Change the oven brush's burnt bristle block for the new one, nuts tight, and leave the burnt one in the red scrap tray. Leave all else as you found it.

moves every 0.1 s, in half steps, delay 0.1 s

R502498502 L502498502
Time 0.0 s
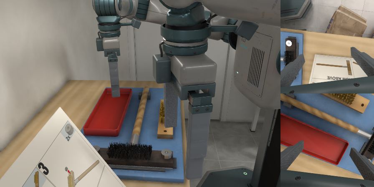C526 R477586441500600500514500401128e496532523 L517569338500600500515500401128e594515304

R506498517
R511498538500502500500
R521498571500504500500
R531498607500508500500
R540498632500508500500
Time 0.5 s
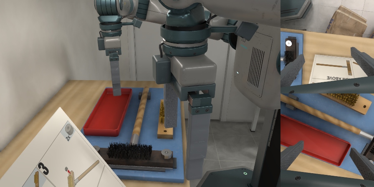C526 R478586445500600500514500401128e497532527 L517569338500600500515500401128e594515304

R544498645500510500500
R548498649500508500500e536504644
R548498651500510500500
R547498653500510498500 L498500516498504500500
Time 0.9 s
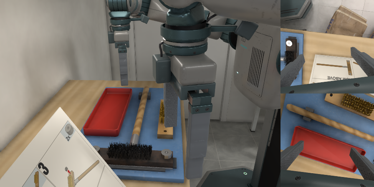C526 R484586465499600500509500400128e500533548 L517569338500600500515500401128e594515304

R547500653500510498500 L491504539498510500500
R547500653500508498500 L480510576498520500500
R547500653502508498500 L470516611500528500500e433466536
R547500653502508498500 L463522636500536500500e417458548
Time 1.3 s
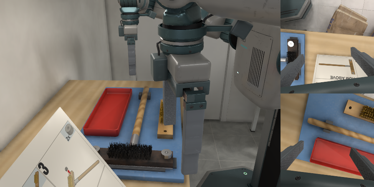C526 R491586488499600499504499400128e509535570 L516570342500600500511500401128e592514305

R547498653502510498500 L459524650500538502500e406456559
R547498653500510498500 L458526656502540502500e397460568
R548498651500510498500 L458526658502540500500e392464575
R542498634500508498500 L462522640502538500500e403472570
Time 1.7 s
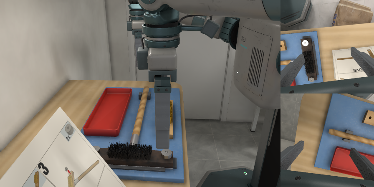C526 R498586511499600500499500400128e523538590 L510573363500600499492499400128e579507314

R535498607502508498500 L469518615502532500500
R523498571 L480512576502522500500
R515498538 L491506541502514500500
R508498515
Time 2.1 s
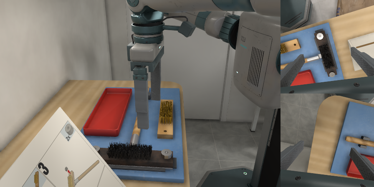C526 R503586529500600499495499400128e537542604 L505577383500600499474499403128e566503324

hold
hold
hold
hold
hold
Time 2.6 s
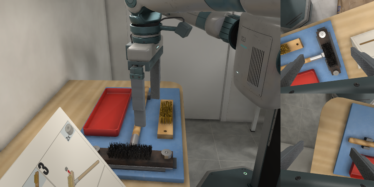C526 R504586531500600500495500400128e539542605 L504577385500600500471500404128e564503325

R504496499 L504498499
hold
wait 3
L516512500500502502460
L530532500500504502460
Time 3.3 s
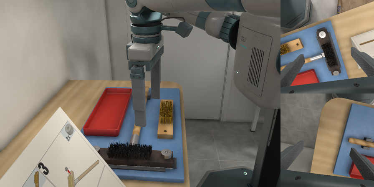C526 R504586531500600500495500400128e539542605 L504577385500600500471500404128e564503325

L548560502502508502460e511524477
L558586501502512500460e507536473
L556608503502516500460e499544474
L546620502500516500475e487552476
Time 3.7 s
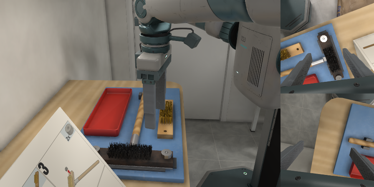C526 R504586531500600500495500400128e539542605 L510584385499600500468500405070e566506321

L532614502500516500500e480552483
L520600500500516500500e475548491
L512584500500516500500e477542493
R502498500 L506572501500516500500e476536497
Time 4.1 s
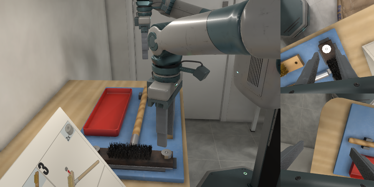C526 R504586531500600500495500400128e539542605 L515602385499600500460499408045e564513318

L504558500500514500500
L502544500502510500500
L502528500
L502514500502504500500
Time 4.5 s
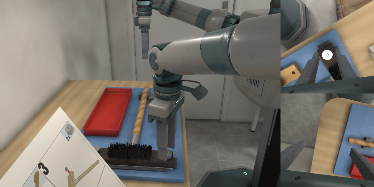C526 R504586531500600500495500400128e539542605 L516612385500600500453500412045e561518318

L502504500500502500500
hold
hold
hold
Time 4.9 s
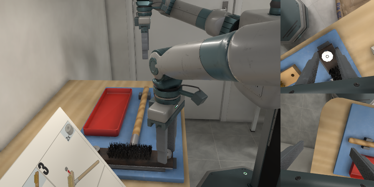C526 R504586531500600500495500400128e539542605 L516614385500600500452500412045e560520318

hold
L502498498500500500472
hold
hold
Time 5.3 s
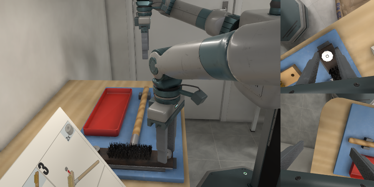C526 R504586531500600500495500400128e539542605 L516614385500600500452500412029e560520318

hold
L502498500500476500500
L502500500500432500500e497488508
L502500498500392500500
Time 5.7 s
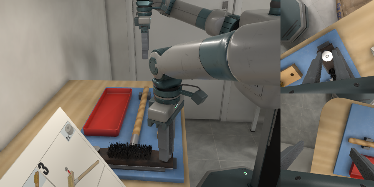C526 R504586531500600500495500400128e539542605 L516614385500600500456500410027e560520318

L502500498500364500500e499476512
L502500498500354500500
L502500498500348500500e498474514
L502500498500346500500
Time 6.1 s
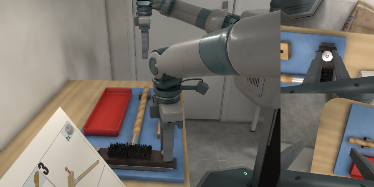C526 R504586531500600500495500400128e539542605 L516614385500600500523500403027e561517319

L502500498500346500500e498472518
L502500498500346500500
L502500498500346500500e498470520
L502500498500346500500
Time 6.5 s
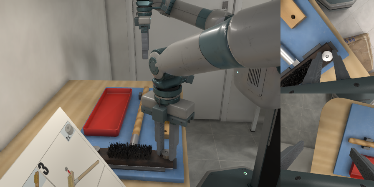C526 R504586531500600500495500400128e539542605 L516614385500600500586500449027e561512321

L502500498500346500500e497468522
L502500500500346500500
L502500500500346500500e497466526
L502500500500346500500
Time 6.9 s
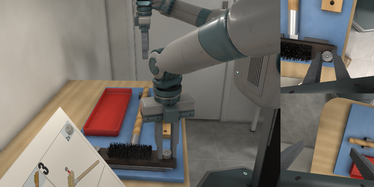C526 R504586531500600500495500400128e539542605 L516614385500600500596500528027e561508324

L502500500500346500500e496462530
L502500498500346500500
L502500498500346500500e498458536
L502500498500346500500
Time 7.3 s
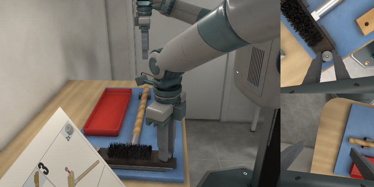C526 R504586531500600500495500400128e538542605 L516614385500600500546500589027e561502328

L502500498500346500500
L502500498500346500500e497476526
L502500498500346500500e496488514
L502500498500346500500e495498505
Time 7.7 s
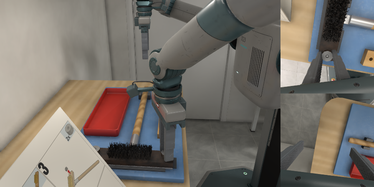C526 R504586531500600500495500400128e539542605 L516614385500600500467500595027e561496333

L502500498500346500500e496502501
L502500498500346500500e496502500
L502500498500346500500e496504500
L502500498500372500500
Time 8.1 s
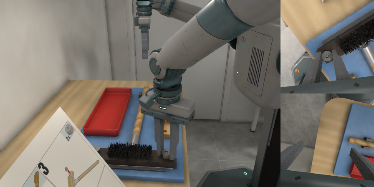C526 R504586531500600500495500400128e539542605 L516613385500600500409500541027e561495334

L502500498500414500500e496504500
hold
hold
hold
